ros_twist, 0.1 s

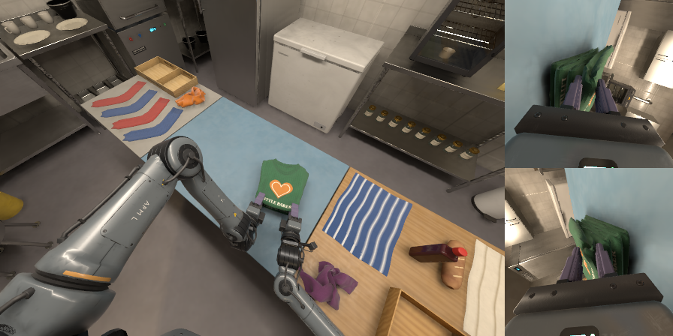R 473 -88 84, 93 1 -38, -38 1 -93, 28. L 479 60 84, 92 -9 -37, 37 -2 93, 28. Base. Head 17 60. Camera 224 20 797, 48 15 -87, 30 -95 0

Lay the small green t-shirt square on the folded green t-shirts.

right_twist: {linear: {x: -0.014, y: -0.003, z: 0.008}, angular: {x: 0.00, y: 0.00, z: 0.00}}
right_gripper: {position: 0.028}
left_twist: {linear: {x: -0.015, y: 0.006, z: 0.006}, angular: {x: 0.00, y: 0.00, z: 0.00}}
left_gripper: {position: 0.028}
cmd_vel: {linear: {x: 0.000, y: 0.000}, angular: {z: 0.00}}
head: {pan: 0.00, tilt: 0.00}
